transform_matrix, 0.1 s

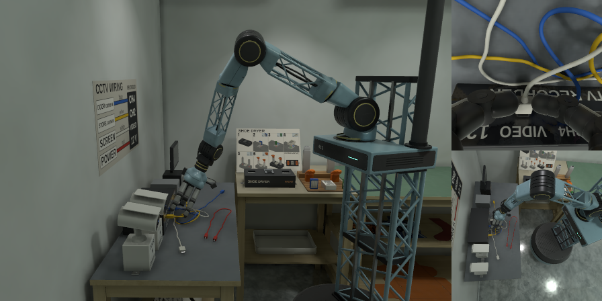R 716 -294 52, 46 -9 -88, 28 96 5, 13, tips 0 -21 159, 30 94 176, 0 15 161, -30 95 176. Camera 1002 1164 611, -31 -93 -21, -95 32 1
matrix: -0.840 0.282 0.464 0.716 0.274 0.958 -0.086 -0.294 -0.469 0.055 -0.882 0.052; gripper: 0.013; thumb: 0.000 -0.021 0.159; index: 0.030 0.094 0.176; middle: 0.000 0.015 0.161; ring: -0.030 0.095 0.176

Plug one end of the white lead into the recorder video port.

matrix: -0.838 0.285 0.465 0.722 0.277 0.957 -0.087 -0.296 -0.470 0.055 -0.881 0.053; gripper: 0.000; thumb: 0.000 -0.006 0.150; middle: 0.000 -0.007 0.147; ring: -0.030 0.094 0.176
